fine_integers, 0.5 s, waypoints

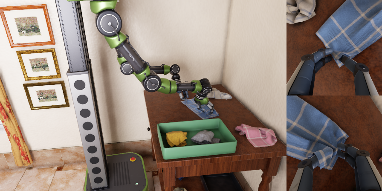R 672 -115 794, 50 5 -87, 65 -69 33, 16, tips 0 -18 145, 12 16 146, -12 15 146. L 597 122 794, 50 6 -87, -48 -81 -33, 9, tips 0 14 145, 12 -12 147, -12 -12 147. Base. Camera 90 -1291 1542, 12 89 -43, 99 -15 -5
67178,-11515,79444,26501,11637,7372,1596,0,-1758,14540,1152,1593,14639,-1152,1502,14629,59695,12182,79437,-27176,8470,-6955,884,0,1367,14535,1151,-1223,14658,-1152,-1231,14656,0,0,0

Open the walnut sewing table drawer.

67466,-15443,79899,26504,11632,7362,2401,0,-2150,14534,1152,2075,14643,-1152,2066,14639,58640,15961,79920,-27164,8450,-7064,2407,0,2206,14557,1151,-2035,14656,-1152,-2138,14660,0,-2,-5
